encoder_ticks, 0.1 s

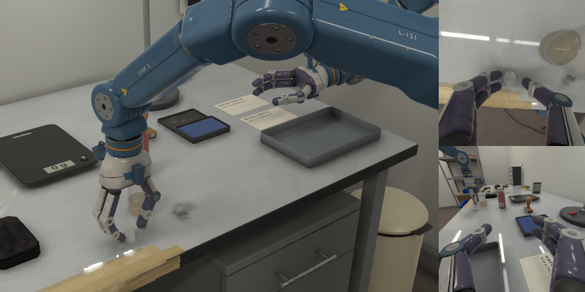R joints 103 -10 67 105 -73 -56, 659 80 847, 21 97 -14, 98 -21 0, 68, tips 0 -43 146, 12 42 146, -12 42 146. L joints 135 55 80 -48 -51 82, 491 557 778, -1 0 -100, 5 -100 0, 32, tips 0 25 145, 12 -24 146, -12 -25 146. Torso joints 632. Camera -288 1016 1404, 68 -57 -46, -63 -77 2
3216,1940,2816,3237,1219,1406,68,0,-43,146,12,42,146,-12,42,146,3586,2672,2960,1506,1470,2984,32,0,25,145,12,-24,146,-12,-25,146,632

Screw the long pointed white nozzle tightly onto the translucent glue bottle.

3215,1940,2815,3237,1219,1407,68,0,-44,145,12,42,146,-12,42,146,3567,2669,2957,1517,1488,2978,27,0,24,145,12,-23,146,-12,-24,146,632
